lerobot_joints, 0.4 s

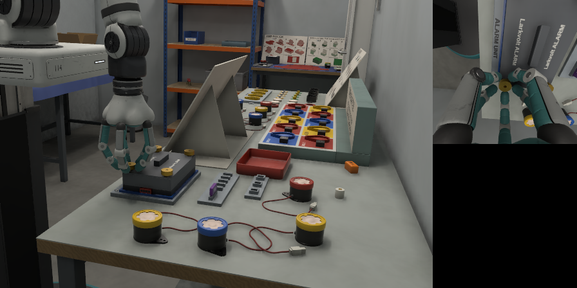R joints 20 25 140 1 15 26, 370 -113 873, 0 0 -100, 68 -73 0, 30, tips 0 -23 146, 22 -7 146, 13 19 146, -14 19 146, -22 -7 146. Torso joints 734. Base. Camera 761 -900 1168, -24 93 -28, 97 26 4
{"j1.pos": 20.4, "j2.pos": 25.0, "j3.pos": 139.6, "j4.pos": 0.9, "j5.pos": 15.3, "j6.pos": 25.8, "grip.pos": 19, "thumb_x.pos": 0.0, "thumb_y.pos": -23.2, "thumb_z.pos": 146.3, "index_x.pos": 22.1, "index_y.pos": -7.1, "index_z.pos": 146.4, "middle_x.pos": 13.2, "middle_y.pos": 18.8, "middle_z.pos": 146.2, "ring_x.pos": -13.8, "ring_y.pos": 18.8, "ring_z.pos": 146.5, "little_x.pos": -22.2, "little_y.pos": -6.9, "little_z.pos": 146.3, "t1.pos": 734.3, "forward.pos": 0.0, "left.pos": 0.0, "turn_left.pos": 0.0}

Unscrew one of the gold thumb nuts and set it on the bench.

{"j1.pos": 20.3, "j2.pos": 25.0, "j3.pos": 139.7, "j4.pos": 0.7, "j5.pos": 15.2, "j6.pos": 76.3, "grip.pos": 19, "thumb_x.pos": 0.0, "thumb_y.pos": -23.3, "thumb_z.pos": 146.3, "index_x.pos": 21.4, "index_y.pos": -7.5, "index_z.pos": 146.6, "middle_x.pos": 13.0, "middle_y.pos": 18.5, "middle_z.pos": 145.7, "ring_x.pos": -13.8, "ring_y.pos": 19.0, "ring_z.pos": 146.4, "little_x.pos": -22.3, "little_y.pos": -6.9, "little_z.pos": 146.2, "t1.pos": 734.3, "forward.pos": 0.0, "left.pos": 0.0, "turn_left.pos": 0.0}
